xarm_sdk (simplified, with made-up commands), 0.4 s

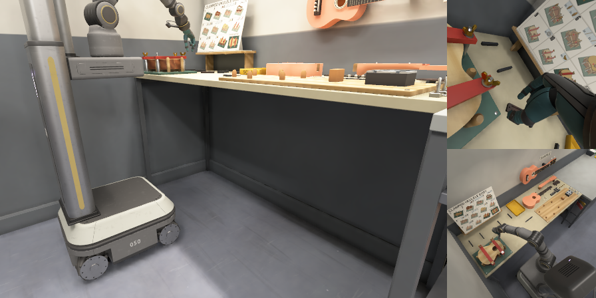R 558 144 931, 0 -1 -100, 95 32 -1, 17, tips 13 18 105, 13 59 105, 6 36 62. Base. Camera -286 -1228 877, 58 74 -32, 78 -62 -1
arm.set_servo_cartesian([557.6, 143.5, 931.0, -179.6, 0.7, 108.5])
arm.set_gripper_position(179)
arm.move_thumb(13.2, 18.4, 104.5)
arm.move_index(12.9, 59.4, 105.2)
arm.move_middle(5.7, 36.4, 62.0)
base.move(0.0, 0.0, 0.0)

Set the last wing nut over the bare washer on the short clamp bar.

arm.set_servo_cartesian([585.0, 69.4, 913.5, -180.3, 0.3, 119.4])
arm.set_gripper_position(0)
arm.move_thumb(13.2, 27.1, 102.2)
arm.move_index(13.6, 51.1, 102.8)
arm.move_middle(5.7, 36.4, 61.1)
base.move(-0.2, 0.0, 0.0)
